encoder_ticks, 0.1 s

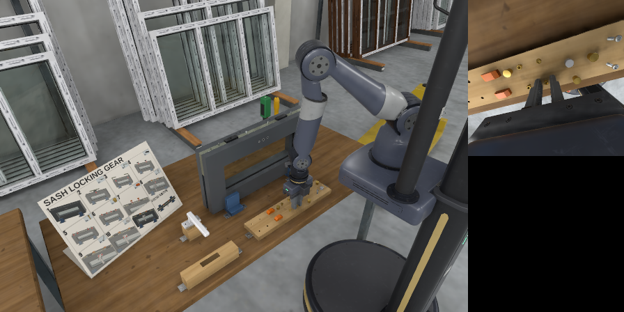R joints -55 63 109 -1 9 57, 248 271 776, 0 -1 -100, 0 -100 1, 18. Torso joints 588. Base. Camera -336 953 1629, 67 -47 -57, -60 -80 -6
1419,2762,3285,2034,2150,2693,18,588,0,0,2048

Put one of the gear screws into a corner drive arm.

1420,2762,3284,2033,2151,2693,0,588,0,0,2048
